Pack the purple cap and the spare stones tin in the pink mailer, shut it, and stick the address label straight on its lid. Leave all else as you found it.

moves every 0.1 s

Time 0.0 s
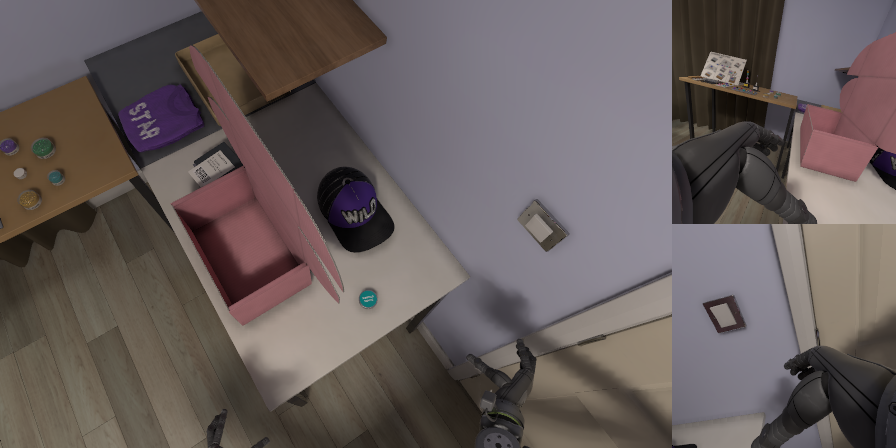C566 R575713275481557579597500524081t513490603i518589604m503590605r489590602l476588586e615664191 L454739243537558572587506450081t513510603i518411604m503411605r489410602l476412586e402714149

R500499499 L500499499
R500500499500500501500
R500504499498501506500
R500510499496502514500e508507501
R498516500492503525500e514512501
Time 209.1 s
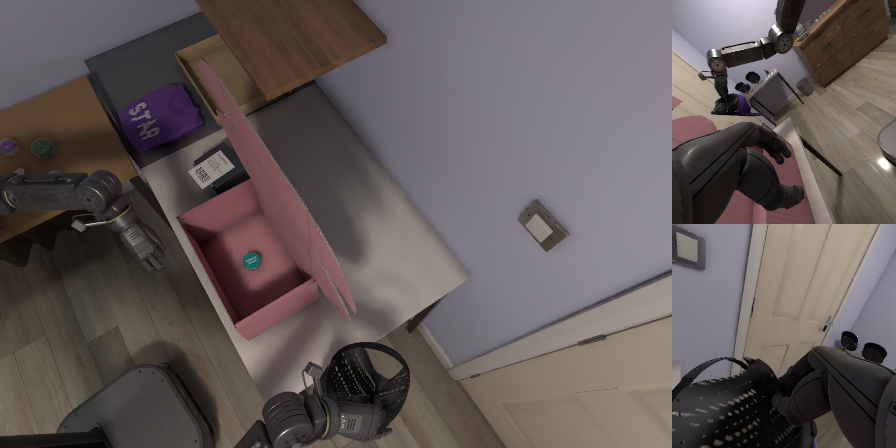C566 R517726255532588534591481464000t513533602i519545606m503540606r490537601l476586587e429722201 L393741331505600494436508576035t513484604i520437605m506437605r492466556l482467550e305708353

hold
B500502499
B500502499
B500502498
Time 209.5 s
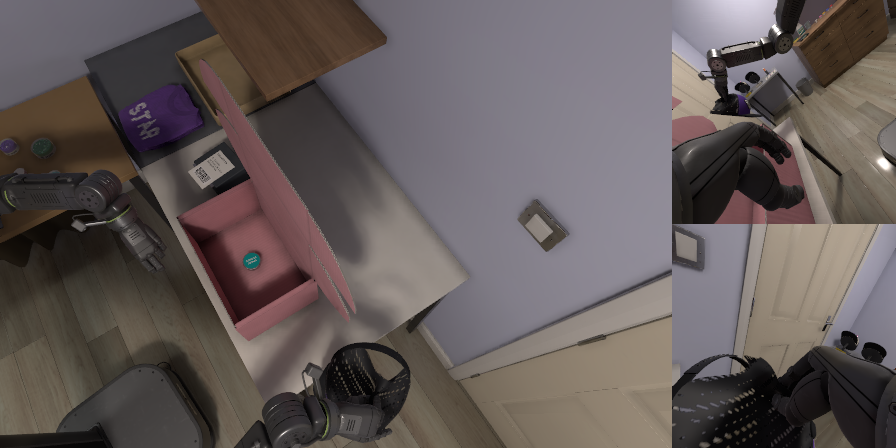C566 R517726255532588534591481464000t513533602i519545606m503540606r490537601l476586587e429722201 L393741332505600494436508576035t513484604i520437605m506437605r492466556l482467550e305708353

B500502498
B500503499
B500504499
B500504498
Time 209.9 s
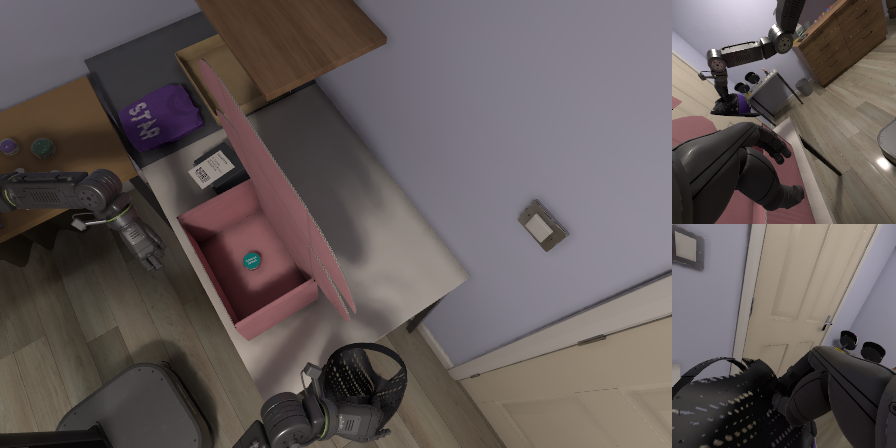C566 R516726255532588534591481463000t513533602i519545606m503540606r490537601l476586587e428722201 L393741332505600494436507577035t513484604i520437605m506437605r492466556l482467550e305708354

B501504498
B501504498
B500504497
B500505497
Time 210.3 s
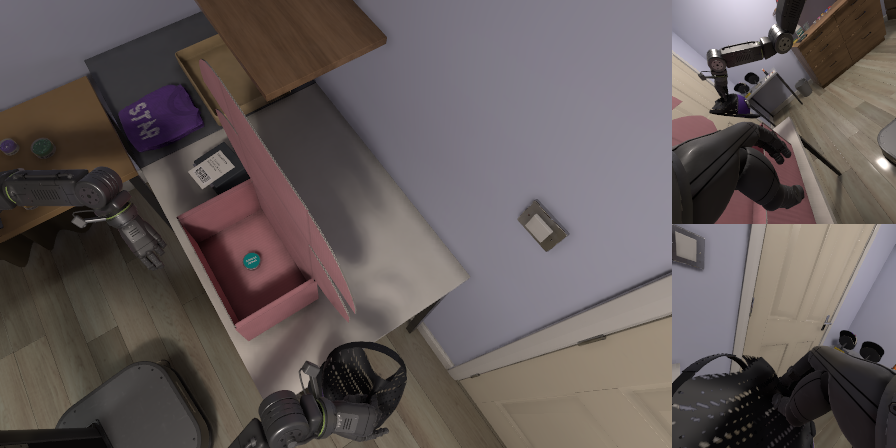C566 R515726255533588534591481463000t513534601i519545606m503541606r490537601l476586587e427722202 L393741333505600494437508577035t513484604i520437605m506437605r492466556l482467550e305708356

B500505497
B500505498
B500505498
B500505497
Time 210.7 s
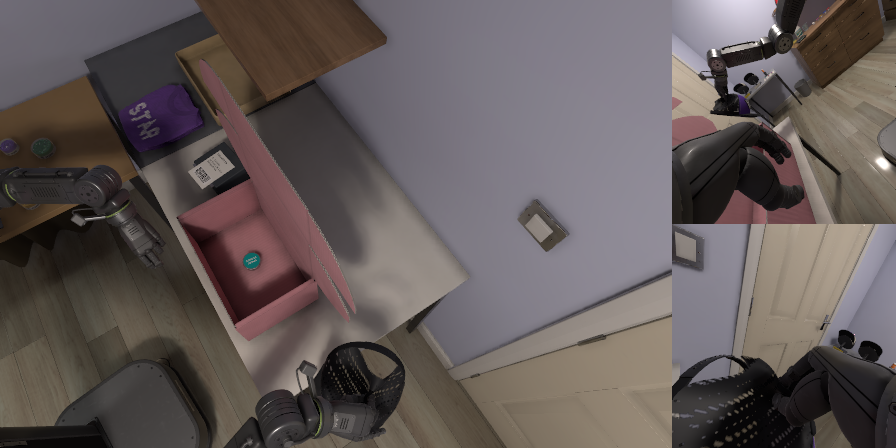C566 R514726255533588533590481462000t513534601i519545606m503541606r490537601l476586587e425722203 L392741334505600494437508578035t513484604i520437605m506437605r492466556l482467550e304708358

B500505497
B500506497
B500506497
B500506497
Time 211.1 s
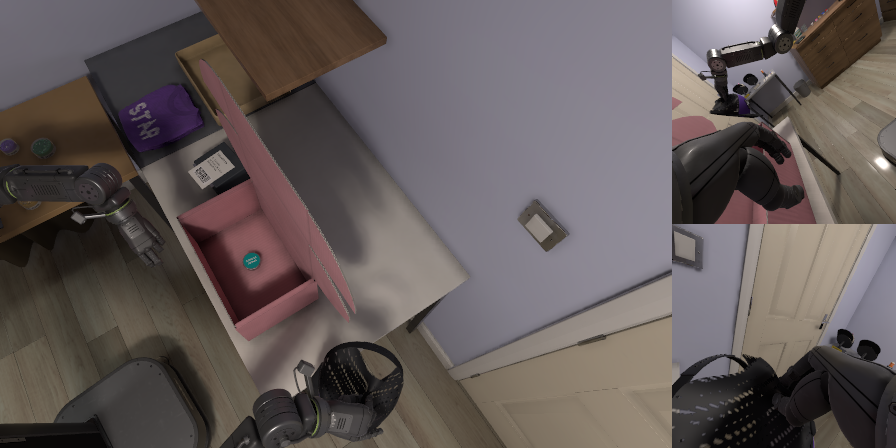C566 R513726255533588533590481461000t513534601i519546607m503541606r490537601l476586587e423722204 L392741335505600494438508578035t513484604i520437605m506437605r492466556l482467550e304708359

B500505497
B500505497
B500505497
B500506497
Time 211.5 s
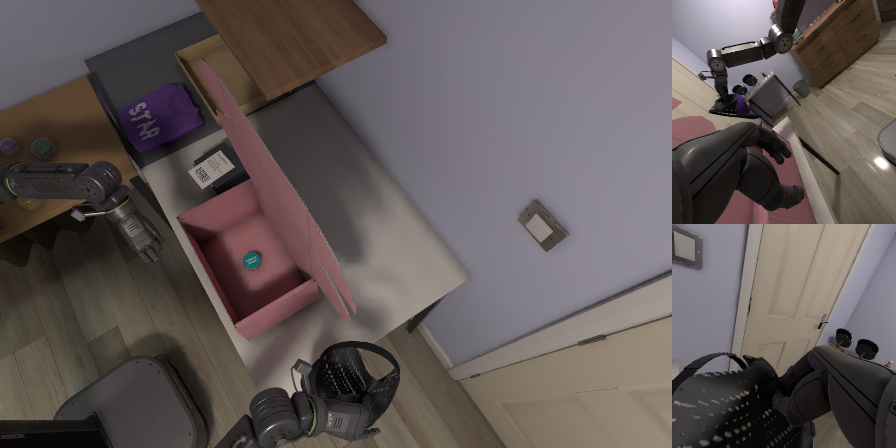C566 R512726255533588533590481460000t513534601i519546607m503541606r490537601l476586587e422722205 L391741336504600494439508579035t513484604i520437605m506437605r492466556l482467550e304708361

B500506497
B500505497
B500505497
B500505497
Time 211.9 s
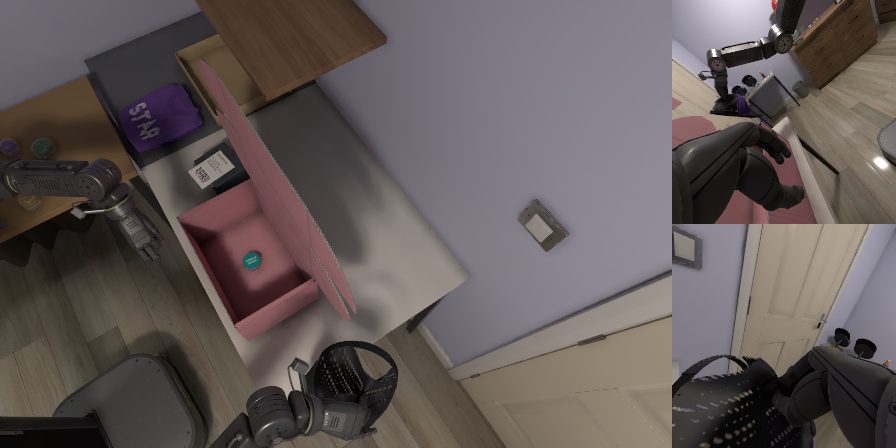C566 R510726255534588532589481459000t513534601i519546607m503541606r490537601l476586587e420722206 L391741338504600494439508579035t513484604i520437605m506437605r492466556l482467550e303708363

B500505498
B500504498
Rt504524488 B500504498
B500504498
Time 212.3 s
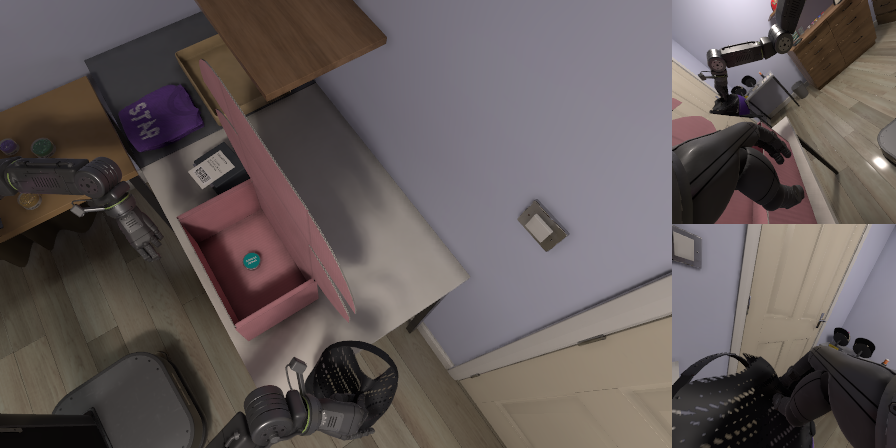C566 R509726255534588532589481459000t513534601i519545607m503541606r490538601l476586587e419722206 L390741339504600494440508580035t513484604i520437605m506437605r492466556l482467550e303708365

B500504498
B500504498
B500503498
B500503498
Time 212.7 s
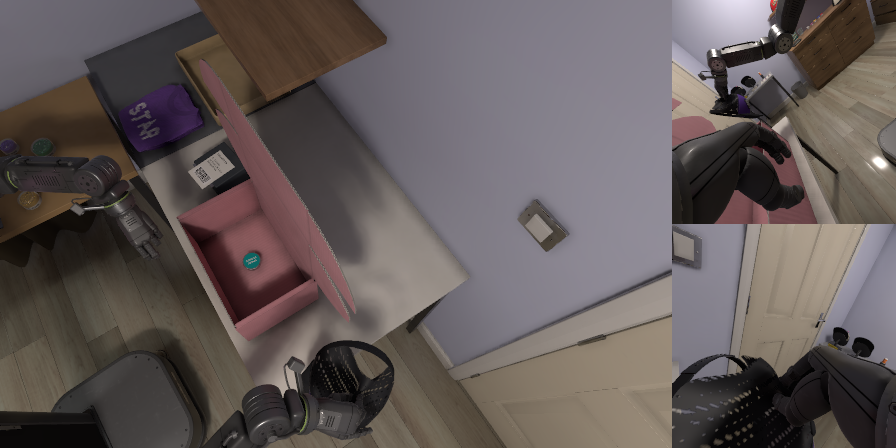C566 R508726255534588532589481458000t513534601i519546607m503541607r490538601l476586587e417722207 L390741340504600494440508580035t513484604i520437605m506437605r492466556l482467550e303708366

hold
B501502499
hold
B500502499
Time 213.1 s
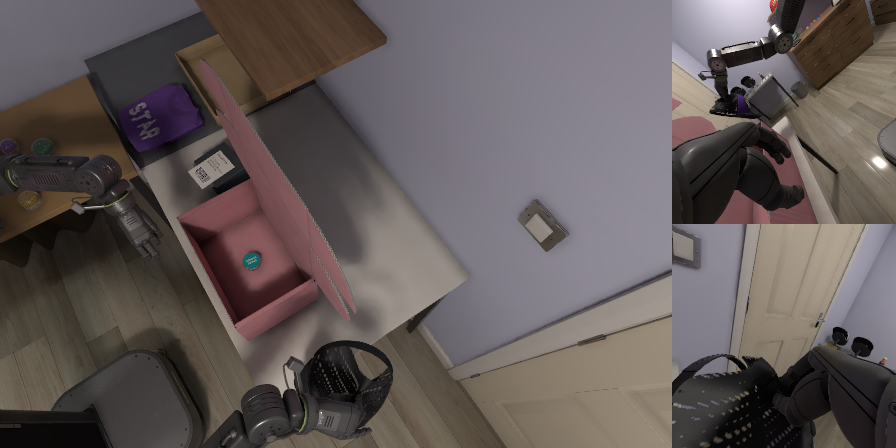C566 R508726255534588532589481458000t512534601i519546607m503542607r490538601l476586587e417722207 L390741340504600494441508580035t513484604i520437605m506437605r492466556l482467550e303708367

hold
hold
hold
hold
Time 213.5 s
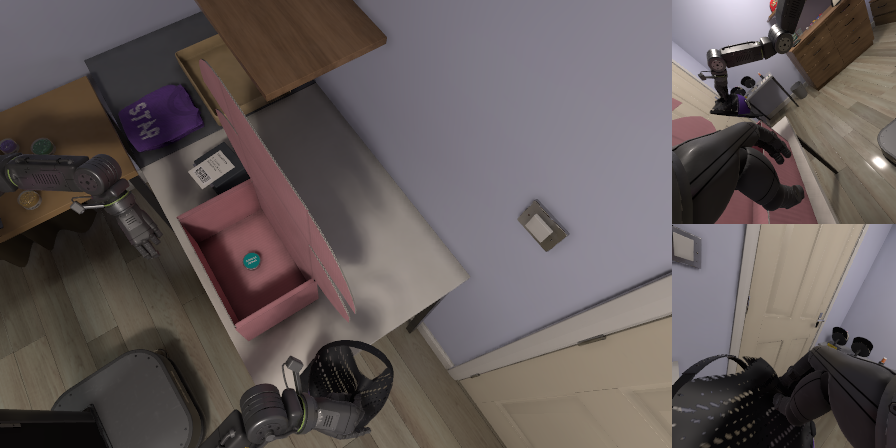C566 R508726256534588532589481458000t512534601i519545607m503541607r490538601l476586587e417722208 L390740340504600494441508580035t513484604i520437605m506437605r492466556l482467550e303708367

B500501499
hold
B500502499
B500502499
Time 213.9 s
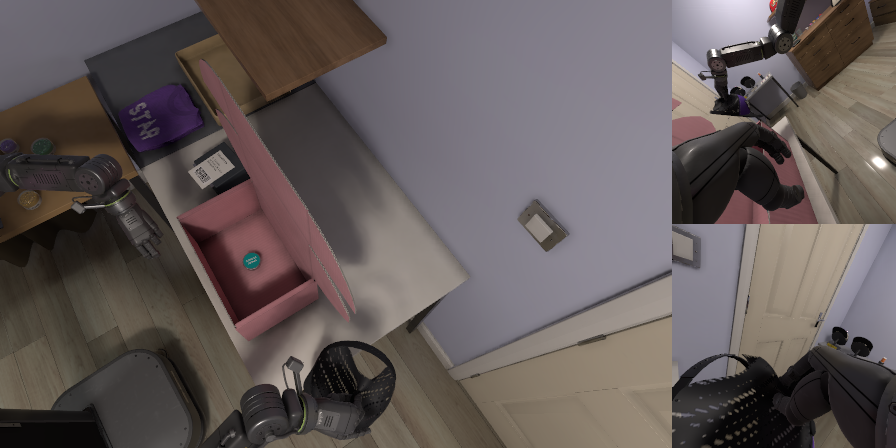C566 R508726255534588532589481458000t512535601i519546607m503542607r490538601l476586587e416722208 L390741340504600494441508580035t513484604i520437605m506437605r492466556l482467550e303708368

B500503499
B500503499
B500504498
B500504497
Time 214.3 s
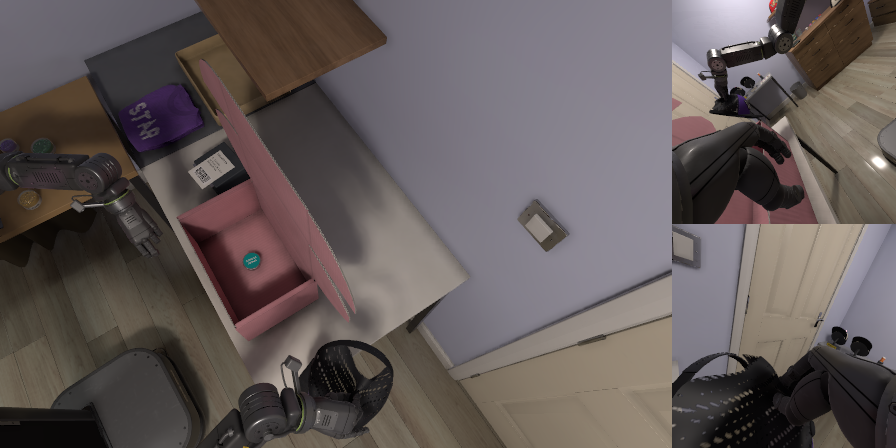C566 R507726256535588532588481457000t513535601i519546607m503542607r490538601l476586587e415722208 L389741341504600494441508581035t513484604i520437605m506437605r492466556l482467550e302708369

Rt504523488 B500504497
B500504498
B500505498
B500505497
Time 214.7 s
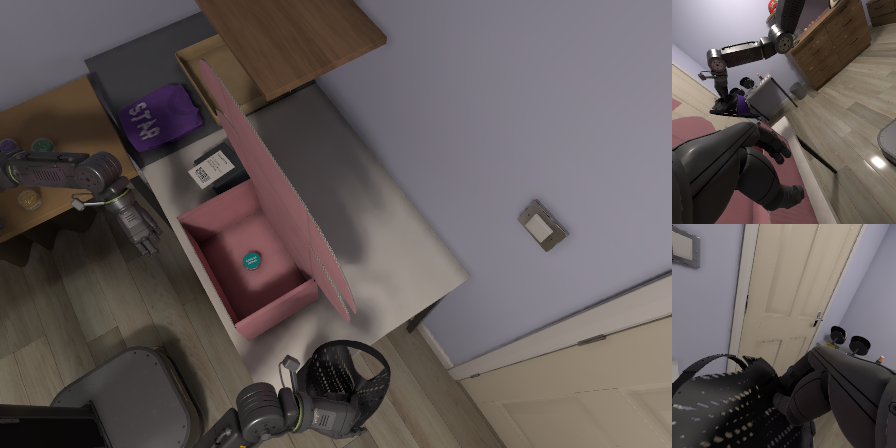C566 R506726256535588531588481457000t512535601i519546607m503542607r490538601l476586587e414722209 L389741342504600494442508581035t513484604i520437605m506437605r492466556l482467550e302708370

B500505497
B500506497
B500506497
B500506497
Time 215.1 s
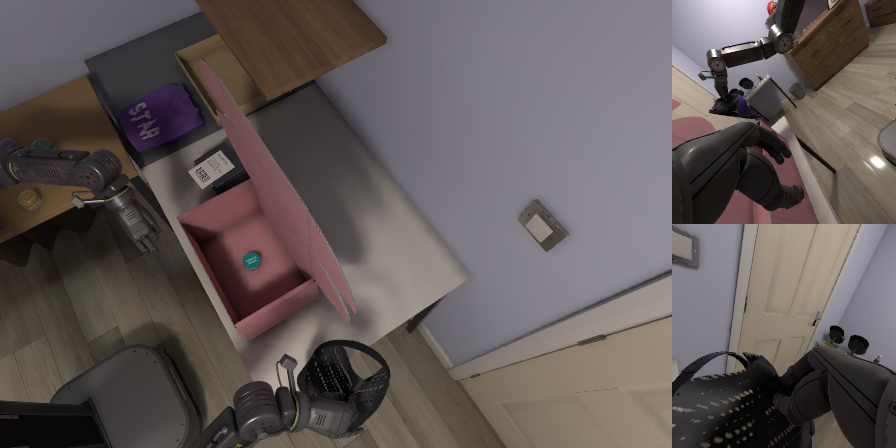C566 R505726256535588531588481456000t512535601i519546607m503542607r490538601l476586587e412722210 L389741343504600494443508582035t513484604i520437605m506437605r492466556l482467550e302708372

B500505498
B501505497
B501505497
B500505497
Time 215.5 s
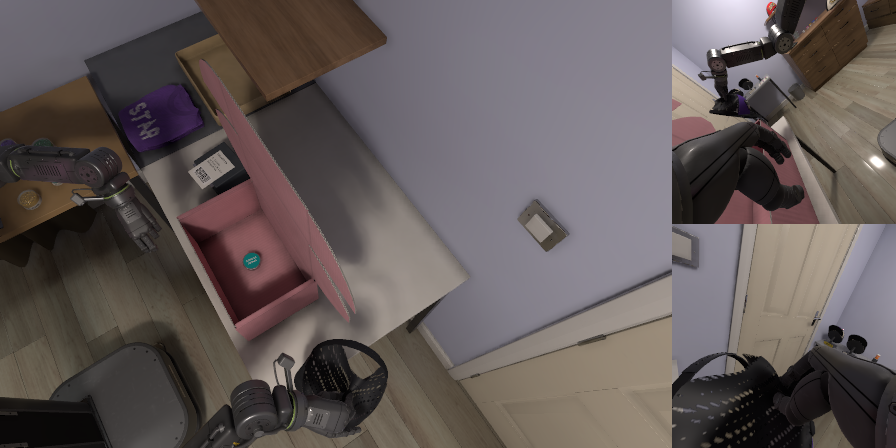C566 R504726256535588531587481455000t512535601i519546607m503542607r490538601l476586587e411722211 L388741344504600494443508582035t513484604i520437605m506437605r492466556l482467550e302708374

B500505498
B500505498
B500505497
B500504497
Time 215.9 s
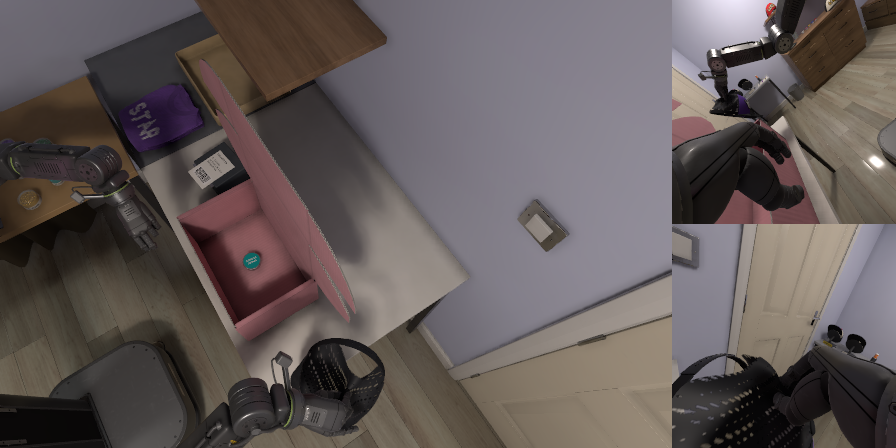C566 R502726256536588530587481455000t512535601i519546607m503542607r490538601l476586587e410722212 L388741346504600494444508582035t513484604i520437605m506437605r492466556l482467550e302708376

B500503498
B500503499
B500503499
B500503498
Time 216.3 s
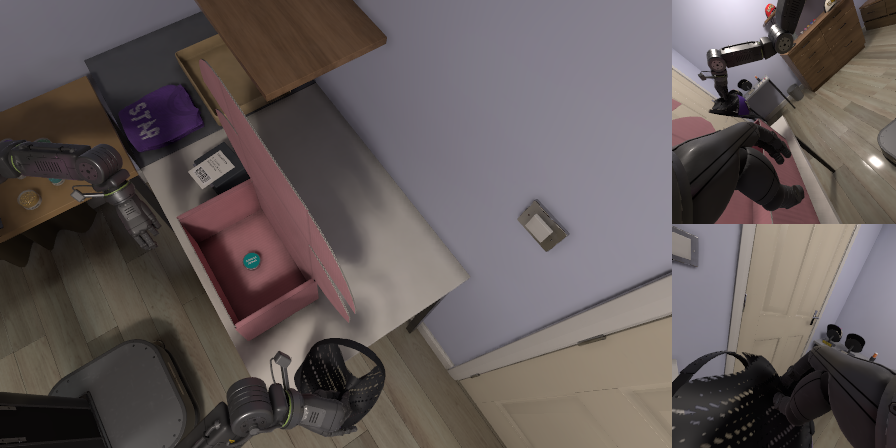C566 R502726257536588530587481454000t512535601i519546607m503542607r490538601l476586587e409722213 L388741346504600494444508583035t513484604i520437605m506437605r492466556l482467550e302708377

hold
B500501499
hold
B500501500
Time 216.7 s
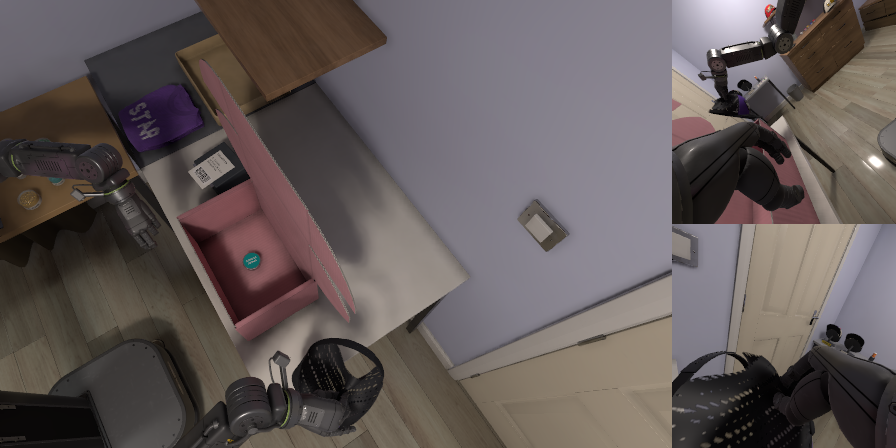C566 R501726256536588530587481454000t512535601i519546607m503542607r490538601l476586587e408722213 L388741346504600494445508583035t513484604i520437605m506437605r492466556l482467550e302708378

hold
hold
Rm502486492
hold
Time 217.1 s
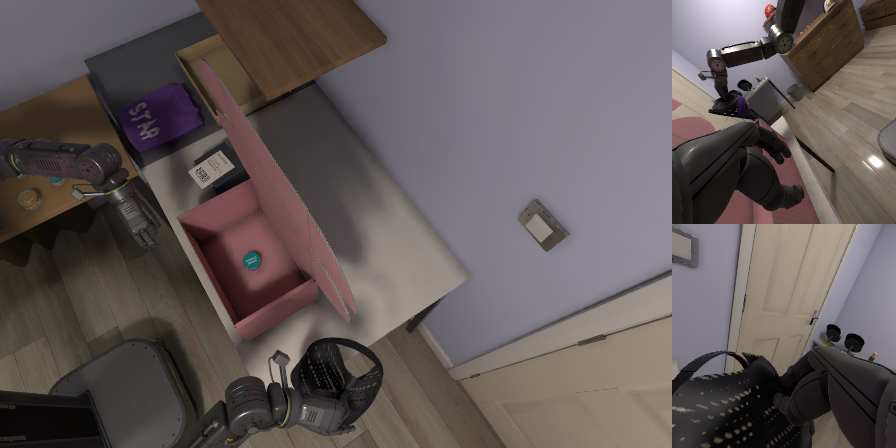C566 R501726257536588530587481454000t512535601i519546607m503542607r490538601l476586587e408722213 L387741347504600494445508583035t513484604i520437605m506437605r492466556l482467550e302708378

hold
hold
L499500500
R498505500e501505502 L499505500e502506499
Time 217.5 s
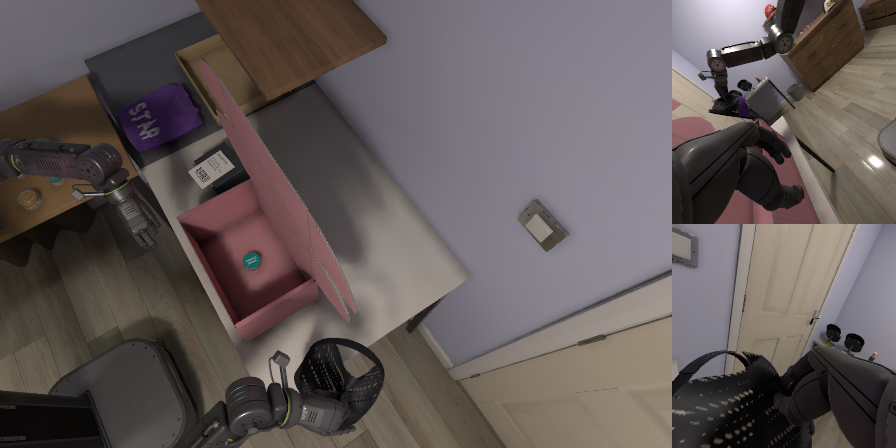C566 R501726257536588530587481454000t512535601i519546607m502542607r490538601l476586587e408722213 L387741347504600494445508583035t513484604i520437605m506437605r492466556l482467550e302708378

R499513500e501514502 L499514499e502515499
R499523500e500523502 L499523499e502524499
R499528499e500527502 L499529500e501528499
R499529499e499527501 L499530500e501528499
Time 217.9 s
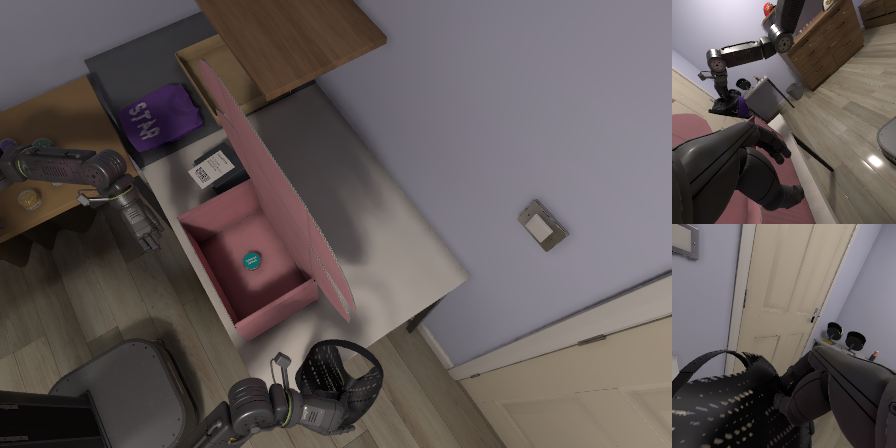C566 R501733257536588530587481454000t512535601i519546607m502542607r490538602l476586587e408729213 L388748347504600494445508583035t513484604i520437605m506437605r492466556l482467550e302714378

R498526499e500525501 L499526500e501526499
R498518500e502521502 L498519499e502523500
R499509500
R499502500
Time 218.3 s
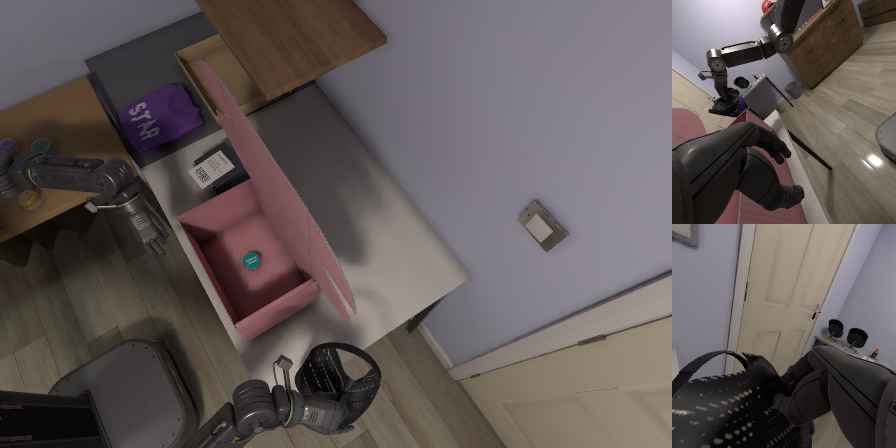C566 R501740257536588530587481454000t511535601i519546607m502542608r490538602l476586587e408737213 L387755347504600494445508583035t513484604i520437605m506437605r492466556l482467550e302722378

L499499500
hold
hold
hold
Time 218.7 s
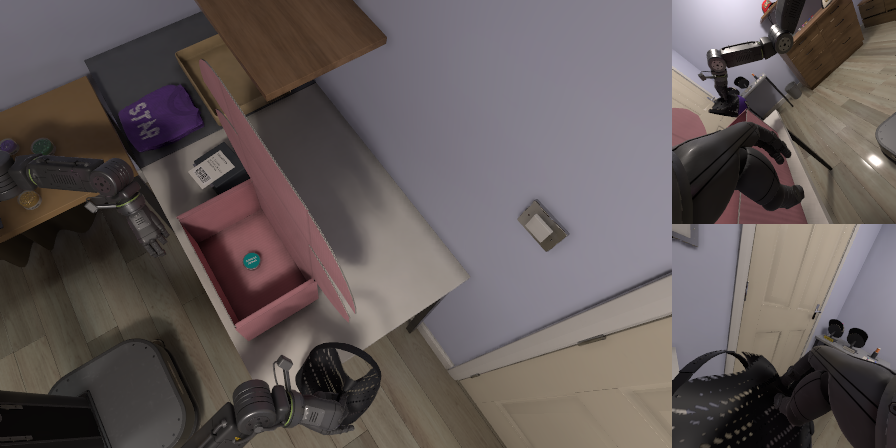C566 R501740257536588530587481454000t511535601i519546607m502542608r490538602l476586587e408737213 L387755347504600494445508583035t513484604i520437605m506437605r492466556l482467550e302722378

hold
hold
hold
hold
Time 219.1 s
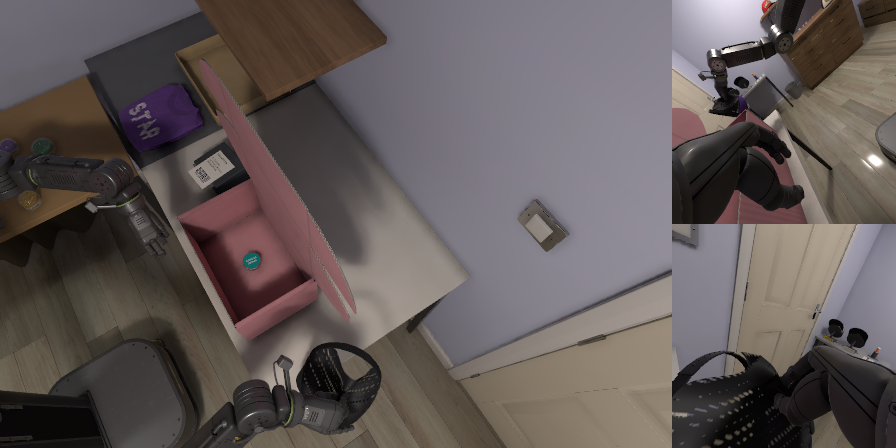C566 R501741257536588530587481454000t511535601i519546607m502542608r490538602l476586587e408737213 L387755347504600494445508583035t513484604i520437605m506437605r492466556l482467550e302723378

hold
hold
hold
hold
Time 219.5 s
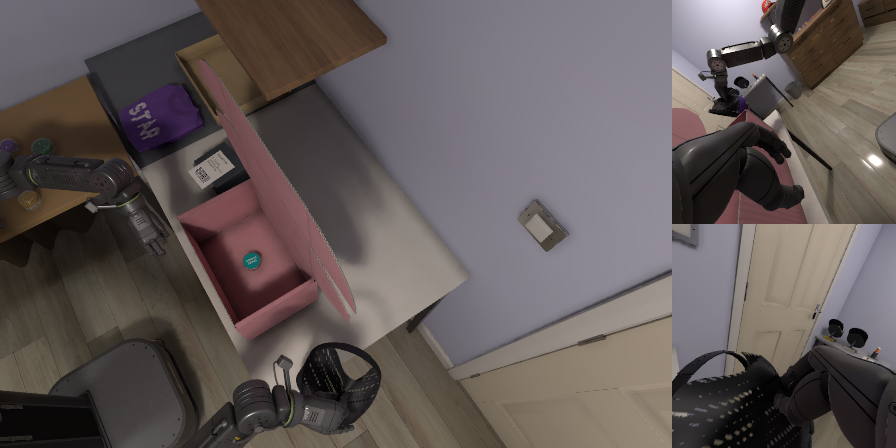C566 R501741257536588530587481454000t511535601i519546607m502542608r490538602l476586587e408737213 L387755347504600494445508583035t513484604i520437605m506437605r492466556l482467550e302723378

hold
hold
hold
hold
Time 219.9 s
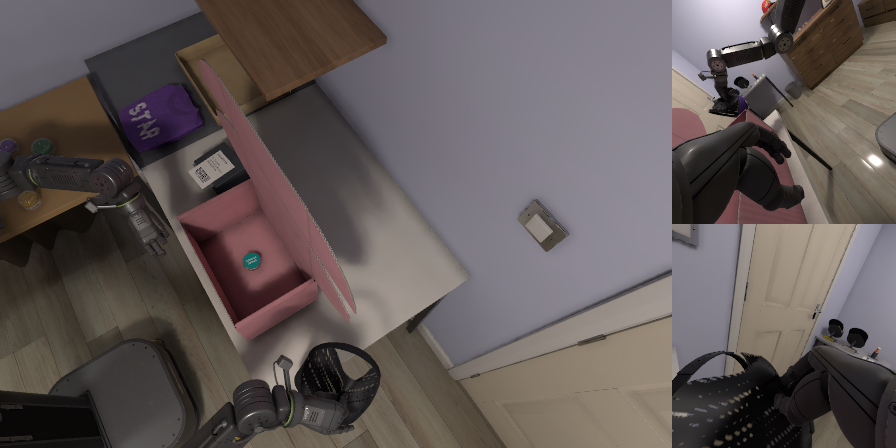C566 R501741257536588530587481454000t511535601i519545607m502542608r490538602l476586587e408737213 L387755347504600494445508583035t513484604i520437605m506437605r492466556l482467550e302723378

hold
hold
hold
hold
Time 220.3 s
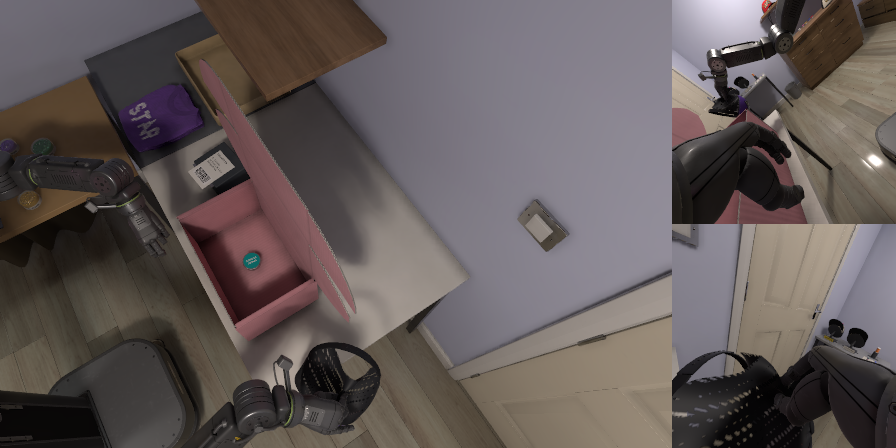C566 R501741257536588530587481454000t511535601i519545606m502542608r490538602l476586587e408737213 L387755347504600494445508583035t513484604i520437605m506437605r492466556l482467550e302723378

hold
hold
hold
hold
